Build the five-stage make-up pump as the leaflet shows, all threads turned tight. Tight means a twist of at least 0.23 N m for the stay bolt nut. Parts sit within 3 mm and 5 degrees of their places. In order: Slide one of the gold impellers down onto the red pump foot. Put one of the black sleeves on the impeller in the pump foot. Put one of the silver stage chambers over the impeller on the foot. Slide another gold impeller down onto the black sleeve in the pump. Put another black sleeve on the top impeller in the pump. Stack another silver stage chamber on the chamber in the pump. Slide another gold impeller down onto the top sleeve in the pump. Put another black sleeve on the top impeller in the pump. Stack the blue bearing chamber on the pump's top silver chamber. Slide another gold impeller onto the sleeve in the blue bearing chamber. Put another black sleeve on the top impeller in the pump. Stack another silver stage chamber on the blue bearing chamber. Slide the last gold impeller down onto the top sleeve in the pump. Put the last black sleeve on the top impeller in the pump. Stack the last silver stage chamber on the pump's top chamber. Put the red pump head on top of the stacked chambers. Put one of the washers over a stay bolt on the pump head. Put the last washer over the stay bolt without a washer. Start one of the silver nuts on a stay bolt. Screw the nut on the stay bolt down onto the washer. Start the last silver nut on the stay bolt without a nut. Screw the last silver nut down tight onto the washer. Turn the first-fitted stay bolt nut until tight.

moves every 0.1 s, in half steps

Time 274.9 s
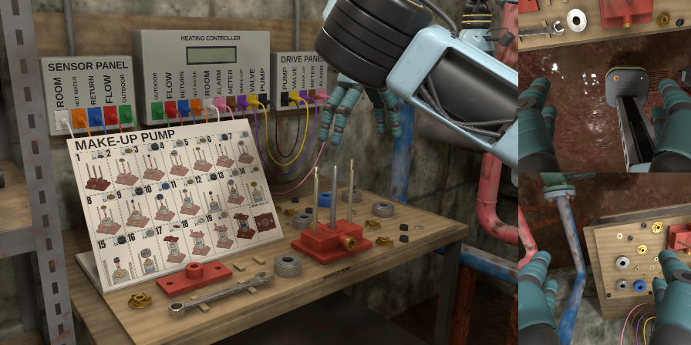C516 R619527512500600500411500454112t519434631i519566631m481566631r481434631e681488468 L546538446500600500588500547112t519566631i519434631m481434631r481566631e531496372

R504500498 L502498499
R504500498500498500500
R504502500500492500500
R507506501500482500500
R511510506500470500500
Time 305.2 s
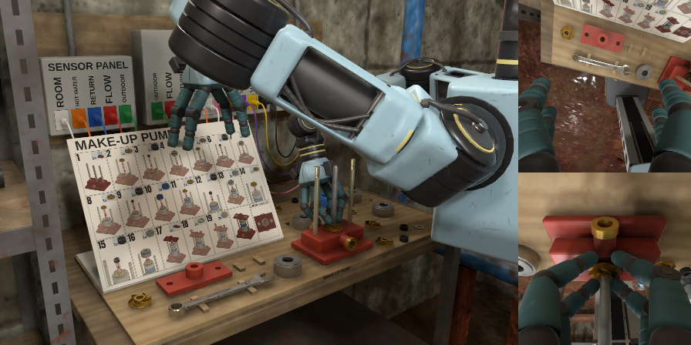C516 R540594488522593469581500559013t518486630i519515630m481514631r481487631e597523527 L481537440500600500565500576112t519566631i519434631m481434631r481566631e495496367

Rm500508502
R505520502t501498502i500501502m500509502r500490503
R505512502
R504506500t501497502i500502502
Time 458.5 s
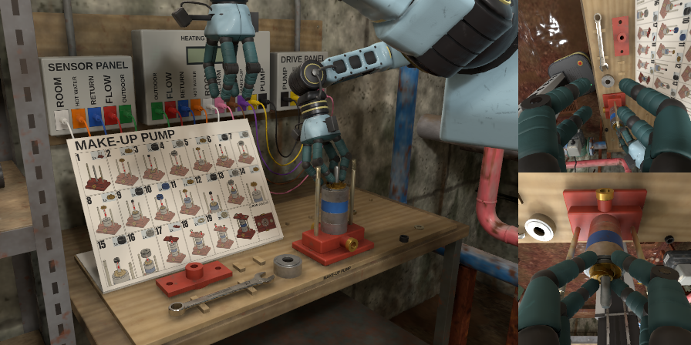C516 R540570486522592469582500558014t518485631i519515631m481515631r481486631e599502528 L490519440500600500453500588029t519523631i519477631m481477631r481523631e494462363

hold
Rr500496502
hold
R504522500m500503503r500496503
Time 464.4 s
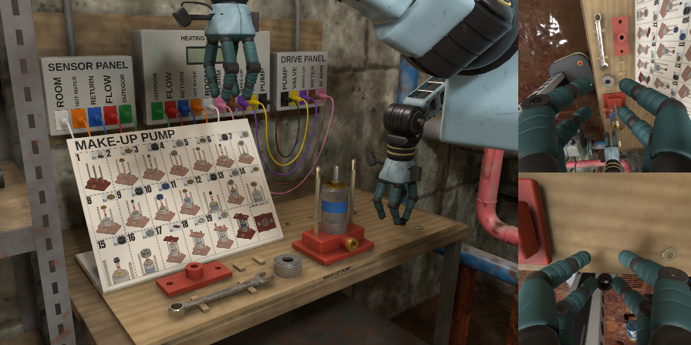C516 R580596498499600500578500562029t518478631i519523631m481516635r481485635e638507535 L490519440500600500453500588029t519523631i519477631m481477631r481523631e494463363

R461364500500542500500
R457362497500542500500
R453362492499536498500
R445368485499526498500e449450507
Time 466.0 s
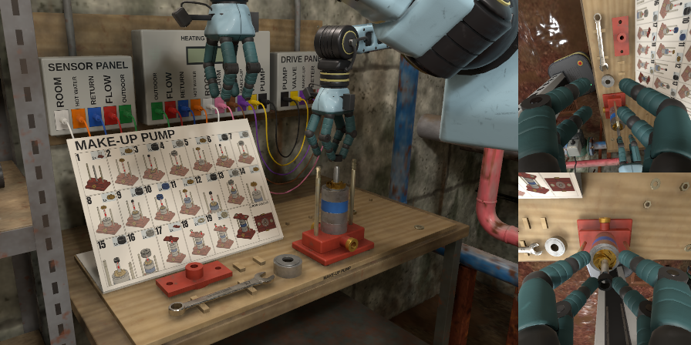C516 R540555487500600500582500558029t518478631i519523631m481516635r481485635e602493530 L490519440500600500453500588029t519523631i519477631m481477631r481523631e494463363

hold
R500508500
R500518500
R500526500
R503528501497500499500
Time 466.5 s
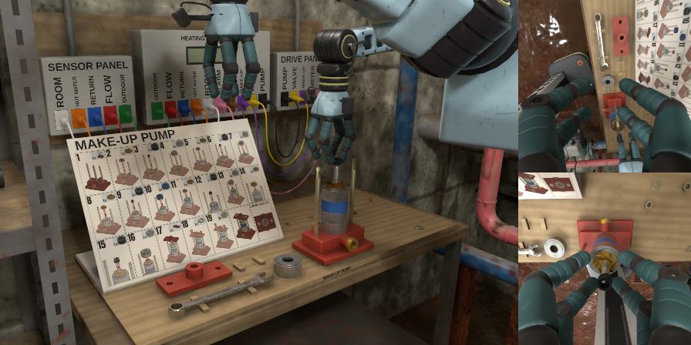C516 R540558487500600500582500558029t518478631i519523631m481516635r481485635e602494530 L490519440500600500453500588029t519523631i519477631m481477631r481523631e494463363

R503526501
R503526501497500497500
R501522502491500495500
R501518502485500491500
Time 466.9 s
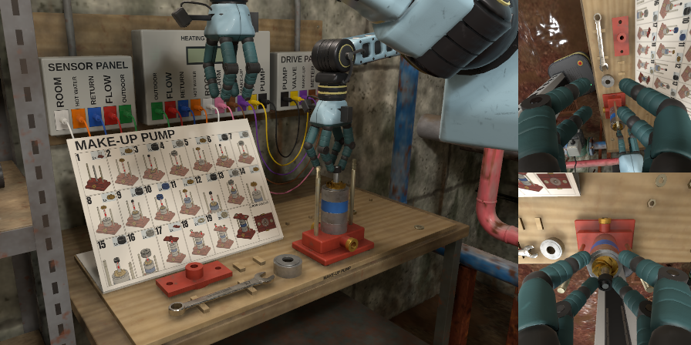C516 R540562487502600498582500558029t518478631i519523631m481516635r481485635e602496530 L490519440500600500453500588029t519523631i519477631m481477631r481523631e494463363

R501514502483500490500
R501510502484500489500
R500508500487500490500
R500506500490500491500
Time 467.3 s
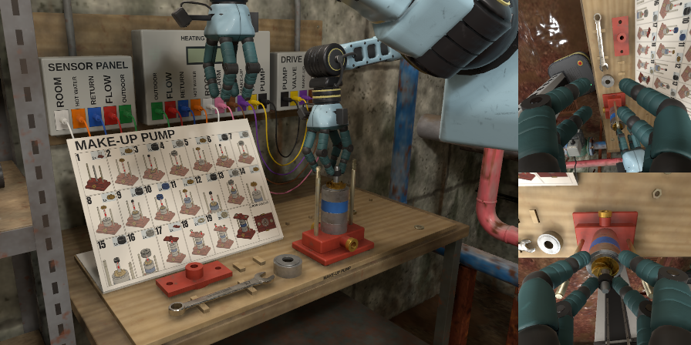C516 R540564487508599489582500558029t518478631i519523631m481516635r481485635e602499530 L490519440500600500453500588029t519523631i519477631m481477631r481523631e494463363

R500506500490500493500
R501506502491500495500
R501506502491500495500
R503506501491500495500
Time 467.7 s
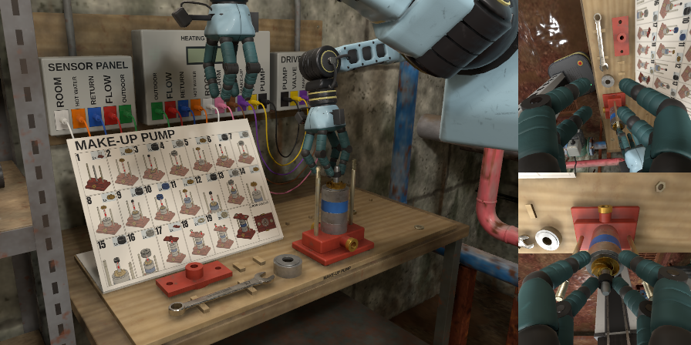C516 R539565487511598483582500558029t518478631i519523631m481516635r481485634e601500530 L490519440500600500453500588029t519523631i519477631m481477631r481523631e494463363

R502508499490500493500
R502508499490500493500
R500508500490500493500
R503506501491500495500
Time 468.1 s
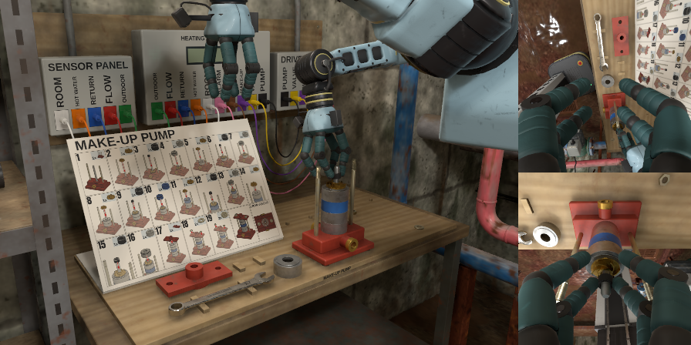C516 R539566487515596478582500558029t518478631i519523631m481516635r481485634e601502529 L490519440500600500453500588029t519523631i519477631m481477631r481523631e494463363

R503506501491500495500
R502506499491500495500
R500506500492500492500
R502506499492500492500
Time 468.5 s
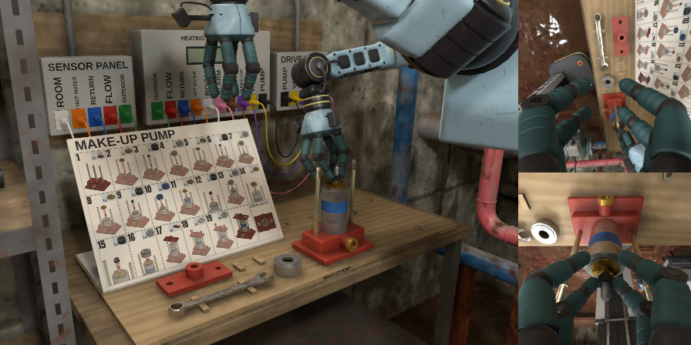C516 R539568487519594473582501558029t518478631i519523631m481516635r481485635e600503529 L490519440500600500453500588029t519523631i519477631m481477631r481523631e494463363

R502508499493500494500
R502510499494500496500
hold
R502504499497500499500
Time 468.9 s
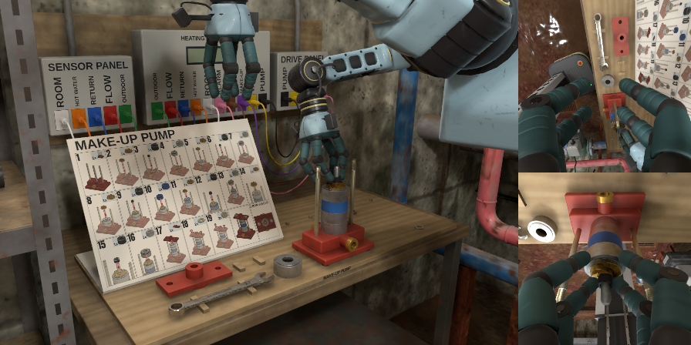C516 R539569487522593470582500558029t518478631i519523631m481516635r481485635e599505528 L490519440500600500453500588029t519523631i519477631m481477631r481523631e494463363

hold
hold
hold
Rm500508500r500490500
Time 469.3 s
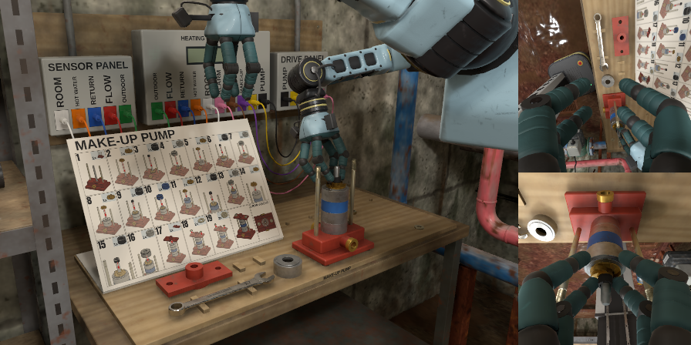C516 R539569487522592469581500558029t518478631i519523631m481516635r481486634e599505528 L490519440500600500453500588029t519523631i519477631m481477631r481523631e494463363

Rm500512500r500488500
Rm500513500
Rm500507499r500493499
Rm500499498r500500498
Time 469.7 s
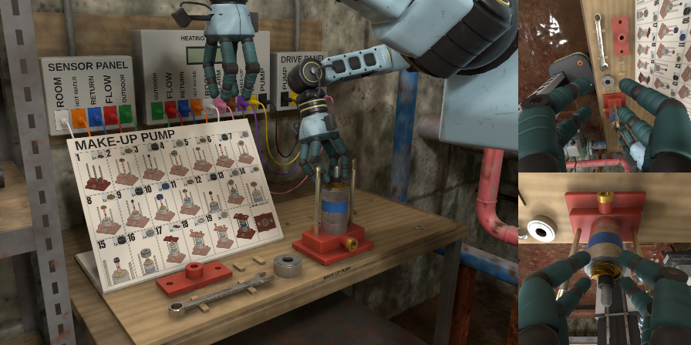C516 R539569487522592469581500558029t518478631i519523631m481527635r481475634e599505528 L490519440500600500453500588029t519523631i519477631m481477631r481523631e494463363

Rm500496497r500502497
Rm500496498r500503498
Rm500498498
Rm500499499r500501499
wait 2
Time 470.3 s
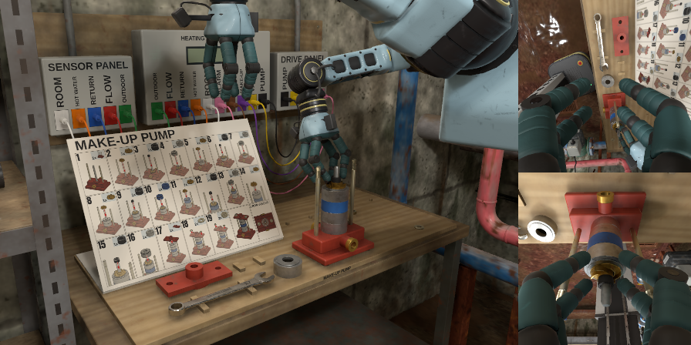C516 R539569487522593469582500558029t518478631i519523631m481523632r481478631e599505528 L490519440500600500453500588029t519523631i519477631m481477631r481523631e494463363

R495482513t500498501i500502500m500502500r500498500 L511520504t500512500i500488500m500488500r500512500
R485466526 L520546511t500515500i500485500m500485500r500515500
R480456539501498502500r500498500 L530580519
R487458545503492501500t500499500 L538604527
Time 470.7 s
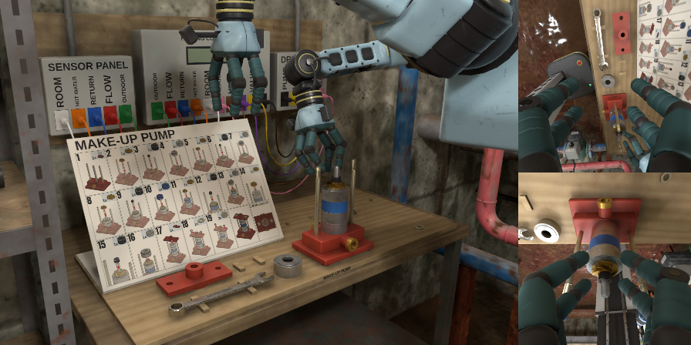C516 R537564492522593469581501558032t518476632i519524631m481524632r481476631e599503528 L493527442500600499453500588056t519537631i519465631m481465631r481536631e493464365

R512474552506474504500 L547622532e484518553
R542494560510454507500e527480517 L551628532502500499500e483522562
R572514571512434512500 L552632534e484524568
R594526579514418516500 L554632533
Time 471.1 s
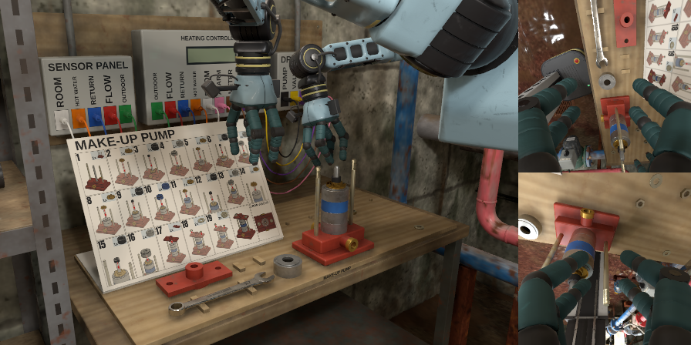C516 R541563501524595478567500574033t518476631i519525631m481525632r481476631e603500530 L499546447500600499453501588059t519538631i519463631m481463631r481538631e490467375

R607534580511406519500 L552632534e483552582
R612538577509400520500 L551632532e484570579
R615542572507396521500 L551634532
R617546567505392522500 L549634533
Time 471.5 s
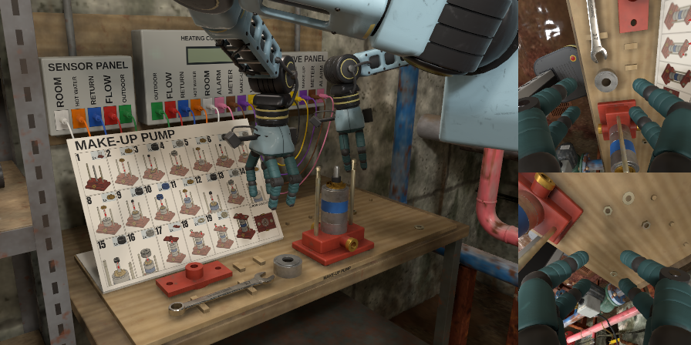C516 R562571516518598498510501599033t518475631i519525631m481525632r481476631e621499535 L509571453500600499453501588059t519538631i519463631m481463631r481538631e488477388

R618548564501390522500 L549630531
R619548562496390521500 L546622530
R614546557493392518500 L536602522e506582550
R608542551492400517500 L523580514
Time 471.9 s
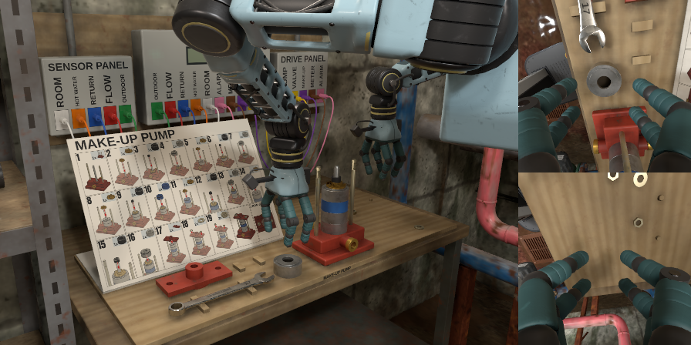C516 R581579527504600502450500587033t518475631i519525631m481525632r481476631e647499534 L516591458500600499453501588059t519538631i519463631m481463631r481538631e489489401

R587534540494416511500 L511548506
R564526531496438506500
R538514516499462503500 L500506500
hold
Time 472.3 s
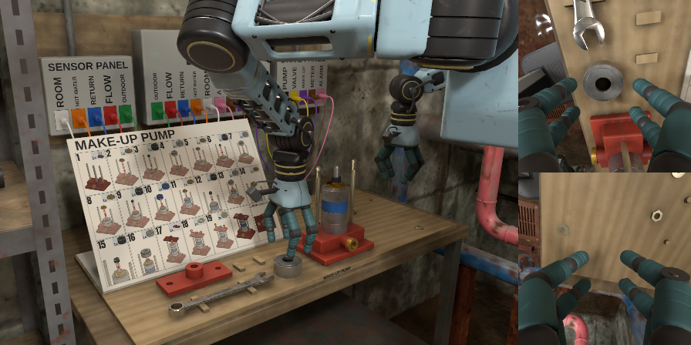C516 R591583532499600500424499564033t518475631i519525631m481525632r481476631e661498529 L517595459500600500453500588059t519538631i519463631m481463631r481538631e490495403

hold
hold
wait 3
R498498496
hold
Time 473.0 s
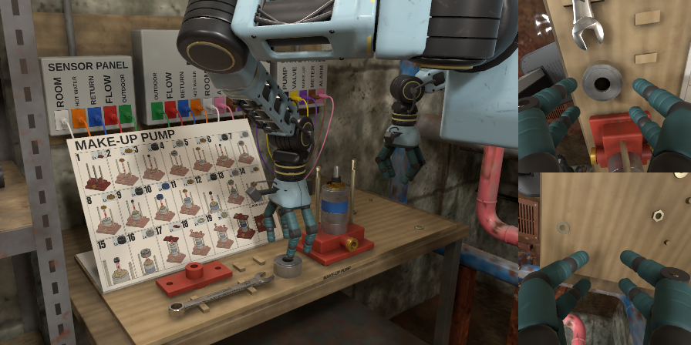C516 R591583532500600500423499564033t518475631i519525631m481525632r481476631e662498528 L516595459500600500453500588059t519538631i519463631m481463631r481538631e490495403

hold
hold
L499512494
L499524492
L498536490
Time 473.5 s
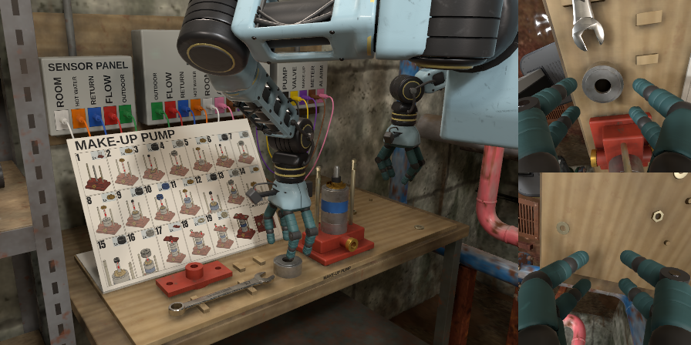C516 R591583532500600500423499564033t518475631i519525631m481525632r481476631e662498528 L516596459500600500453500588059t519538631i519463631m481463631r481538631e490496403

L497540493e502534499
L499540494e502536499
L500534496e501540493
L500522496e501528493
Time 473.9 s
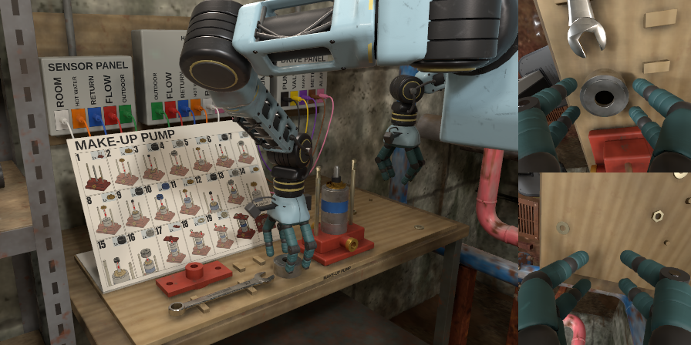C516 R591583532500600500423499564033t518475631i519525631m481525632r481476631e662499528 L516604458500600500453500588059t519538631i519463631m481463631r481538631e490502403

Le501514497
hold
hold
hold
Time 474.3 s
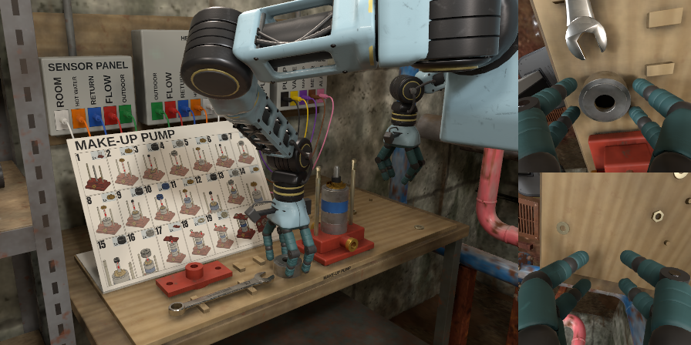C516 R591583532500600500423499564033t518475631i519525631m481525632r481476631e662499528 L516605458500600500453500588059t519538631i519463631m481463631r481538631e490503403

hold
Lt500488500i500512500m500512500r500488500
hold
Lt500488500i500512500m500512500r500488500
Lt500499499i500503499m500503499r500497499
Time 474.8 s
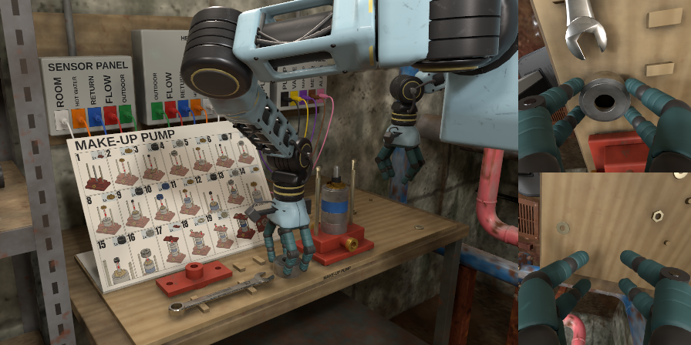C516 R591583532500600500423499564033t518475631i519525631m481525632r481476631e662499528 L516605458500600500453500588042t519529631i519471632m481470632r481530632e490503403

Lt500494498i500512497m500512497r500488497
Lt500487496i500521493m500522493r500479493
Lt500485496i500524492m500525492r500475492
hold
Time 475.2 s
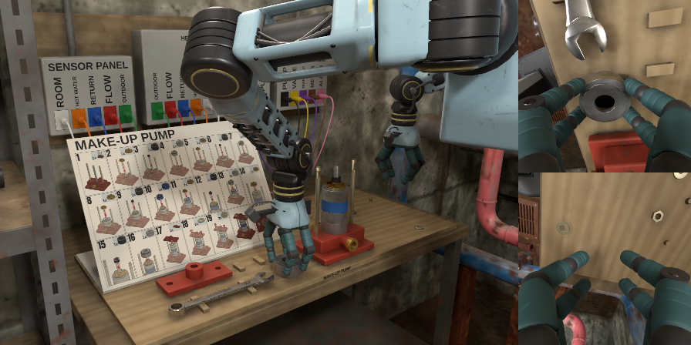C516 R591583532500600500423499564033t518475631i519525631m481525632r481476631e662499528 L516605458500600500453500588039t519527630i519472631m481472631r481529631e490503403

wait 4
L502498499
hold
hold
hold
L500472500500502500500
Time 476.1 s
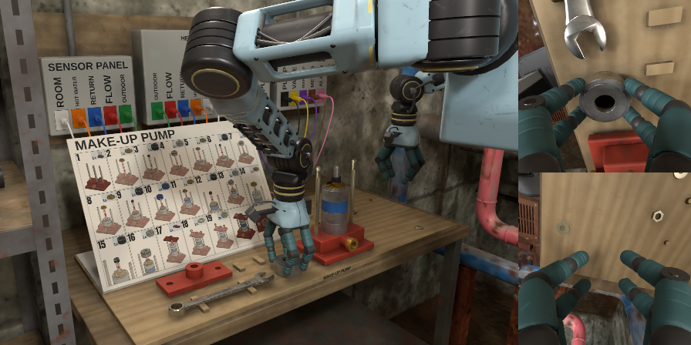C516 R591583532500600500423499564033t518475631i519525631m481525632r481476631e662499528 L516605458500600500453500588039t519527630i519472631m481472631r481529631e490503403

L500446504500508500500
L500410515500526500500
L501386528500546500500
L504368540500562500500
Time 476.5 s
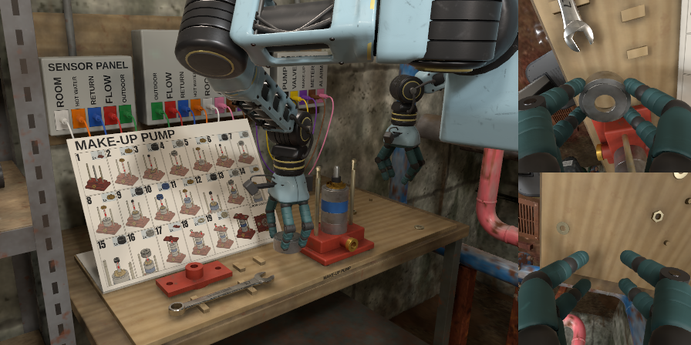C516 R591583532500600500423499564033t518475631i519525631m481525632r481476631e662499528 L516590461500600500468500595039t519527630i519472631m481472631r481529631e489497402

L505360546500570500500
L506358548500574500500
L506358548500574500500e512436512
L513362549500576500500e515444520
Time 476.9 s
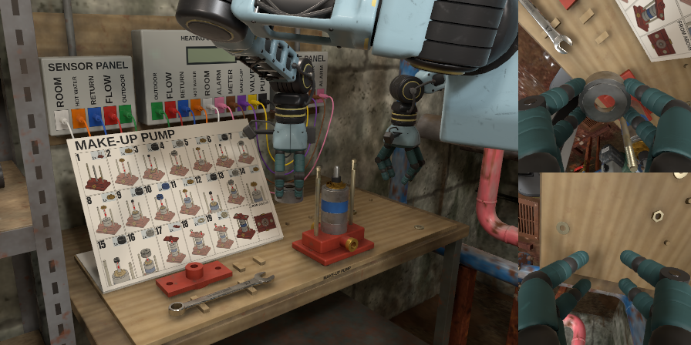C516 R591583532500600500423499564033t518475631i519525631m481525632r481476631e662499528 L517567469500600500510500600039t519527630i519472631m481472631r481529631e490486402

L523372549500578500500e521450528
L551394547499580498500e527464541
L578424544500582500500e532478554
L604460542500584500500e540490567
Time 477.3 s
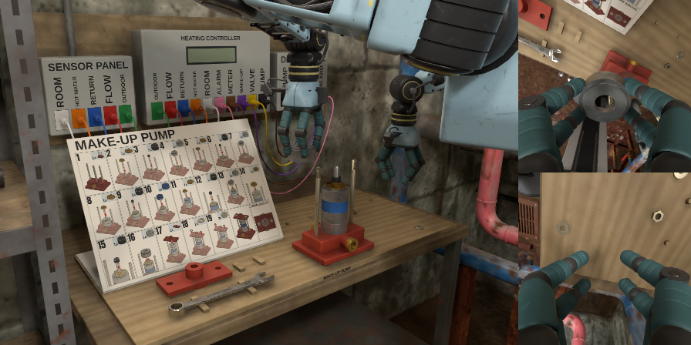C516 R591583532500600500423499564033t518475631i519525631m481525632r481476631e662499528 L525550478500600500553500585039t519527630i519472631m481472631r481529631e494479408

L615490537500580500500
L602514528502564499500
L575524517502546499500
L543522508502526499500
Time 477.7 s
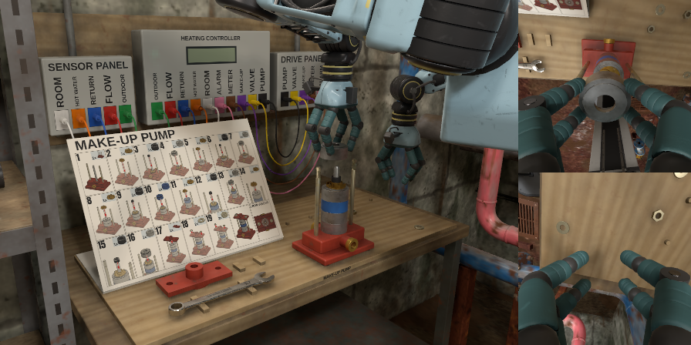C516 R591583532500600500423499564033t518475631i519525631m481525632r481476631e662499528 L541552483500600500580500560039t519527630i519472631m481472631r481529631e501480419

hold
hold
hold
hold
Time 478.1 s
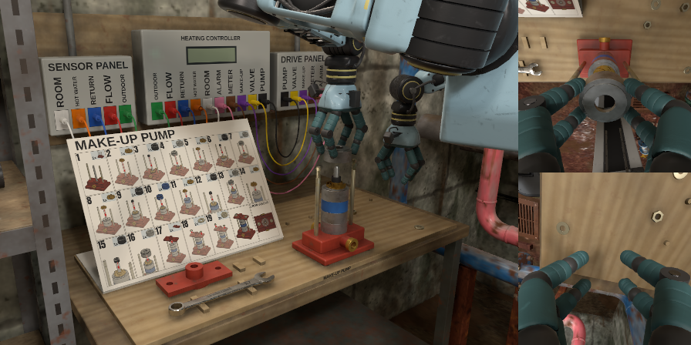C516 R591583532500600500423499564033t518475631i519525631m481525632r481476631e662499528 L543553483500600500582500558039t519527630i519472631m481472631r481529631e502481421

L498512496
L498524496
L498538495
L498542496
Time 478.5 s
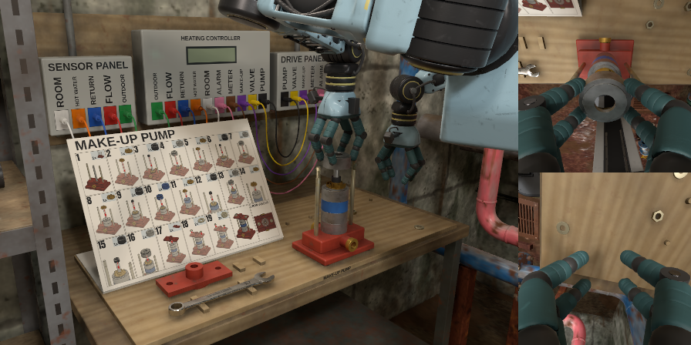C516 R591583532500600500423499564033t518475631i519525631m481525632r481476631e662499528 L542558483500600500582500558039t519527630i519472631m481472631r481529631e501482421

L500542496
L500538496
L501526497
hold
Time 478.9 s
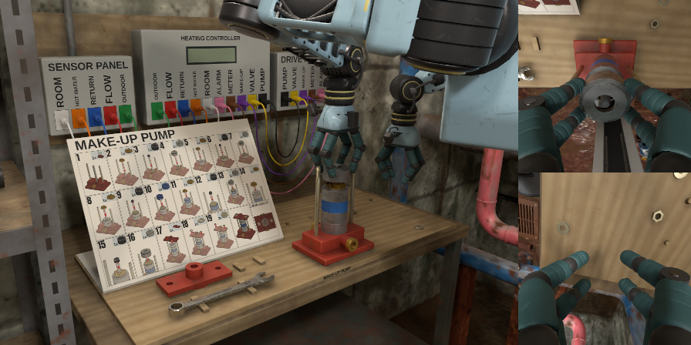C516 R591583532500600500423499564033t518475631i519525631m481525632r481476631e662499528 L542564483500600500581500558039t519527630i519472631m481472631r481529631e502486422

hold
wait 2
L500506496
L500514496
L500522496
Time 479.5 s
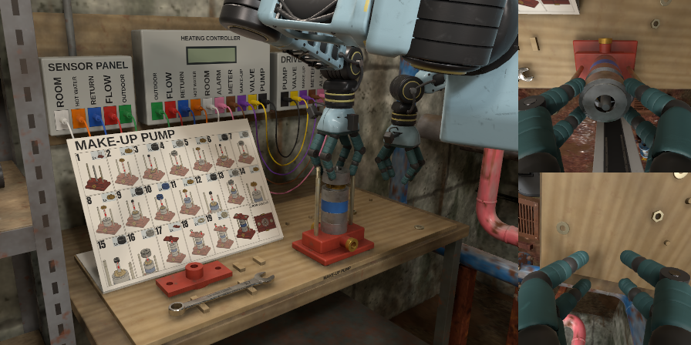C516 R591583532500600500423499564033t518475631i519525631m481525632r481476631e662499528 L542565483500600500582500558039t519527630i519472631m481472631r481529631e502486422

L501522497
hold
hold
hold
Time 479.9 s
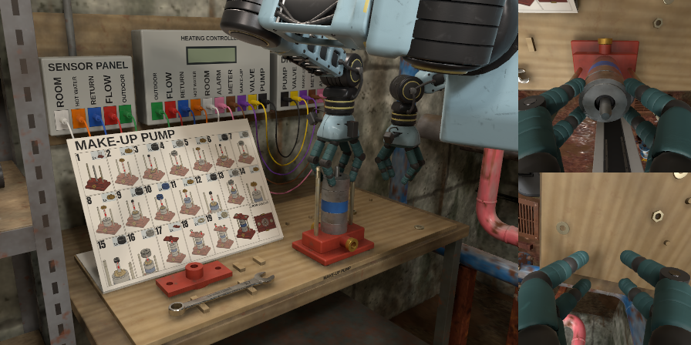C516 R591583532500600500423499564033t518475631i519525631m481525632r481476631e662499528 L542568483500600500582500558039t519527630i519472631m481472631r481529631e502488423

hold
L499500498t500493499i501512497m501512497r501487497
L499500498500498500500t500499500i500501500m500499500r500501500
Lt500502500i500498500m500498500r500502500
L500494496500496500500t500504500i500496500m500496500r500504500
L500474496500500500500t500511500i500490500m500490500r500510500
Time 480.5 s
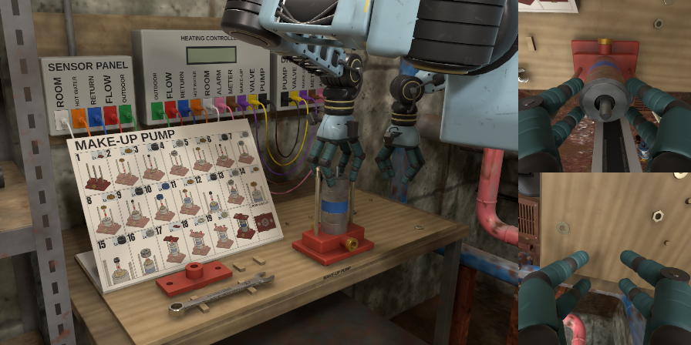C516 R591583532500600500423499564033t518475631i519525631m481525632r481476631e662499528 L542568483500600500581500559045t519530630i519469631m481469631r481532631e502488423

L497450497500498500500t499514500i500487500m500487500r500513500
L482426495500480500500t499510500i500490500m500490500r500509500
L463418490500454500500i500495500m500495500r500504500
L436434482500430500500m500499500
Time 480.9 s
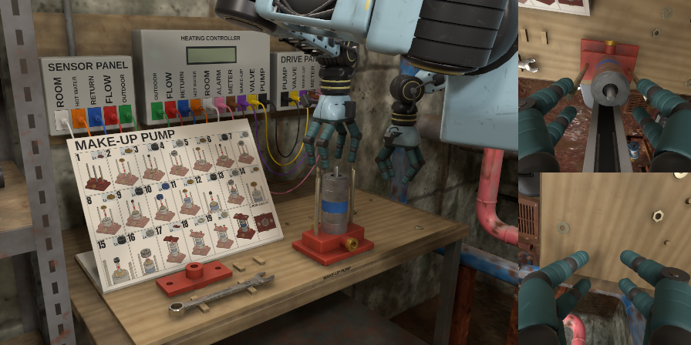C516 R591583532499600500423499564033t518475631i519525631m481525632r481476631e662499528 L539557483500600500571500570067t518542631i519459631m481458631r481542631e500483420

L412462473500416500500e468472446
R498498496 L394504463499416498500e462490438
L383536453500422500500
L382560445500430500500t500500501
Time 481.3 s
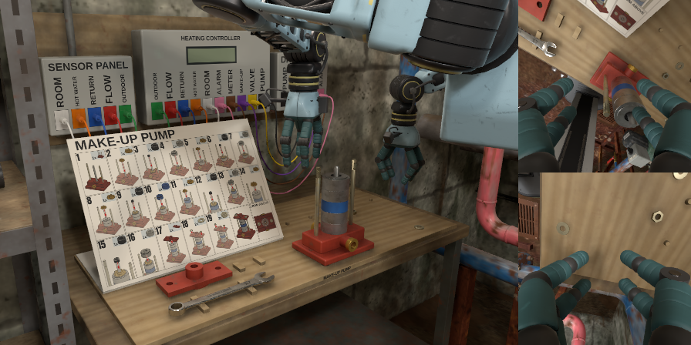C516 R591583532499600500423499564033t518475631i519525631m481525632r481476631e662498528 L524556478501600500536500593067t518542631i519459631m481458631r481542631e494480410

L382572440500436500500
L386578434498440501500
L389580431498440501500
L393582429498442501500
